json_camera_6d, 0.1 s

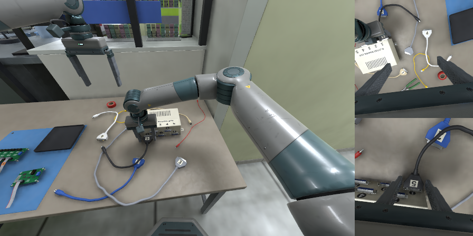R -159 110 630, -1 66 75, -99 9 -9, 64. L -325 -154 519, 0 73 68, -100 -1 1, 128. Base. Camera 1338, 0 -73 -68
{"right": {"position": [-0.159, 0.110, 0.630], "rotation": [0.125, 0.747, -0.653, -0.992, 0.085, -0.092], "gripper": 0.064}, "left": {"position": [-0.325, -0.154, 0.519], "rotation": [-0.017, 0.678, -0.735, -1.000, -0.012, 0.012], "gripper": 0.128}, "base": [0.000, 0.000, 0.000]}

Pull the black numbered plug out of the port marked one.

{"right": {"position": [-0.159, 0.112, 0.632], "rotation": [0.125, 0.748, -0.652, -0.992, 0.085, -0.092], "gripper": 0.064}, "left": {"position": [-0.325, -0.154, 0.519], "rotation": [-0.016, 0.679, -0.734, -1.000, -0.012, 0.011], "gripper": 0.128}, "base": [0.000, 0.000, 0.000]}
